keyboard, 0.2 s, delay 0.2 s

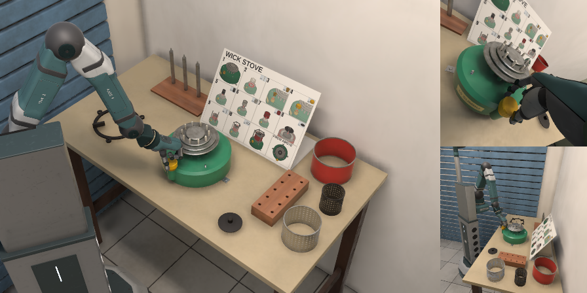R -165 1323 1274, 1 100 1, 95 -1 30, 11, tips -4 29 125, 33 66 125, 6 44 71. Base. Camera 1427, 0 70 71, 100 0 0

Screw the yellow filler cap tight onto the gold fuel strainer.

> x11 thumb 2 -1 -1 index -4 2 0
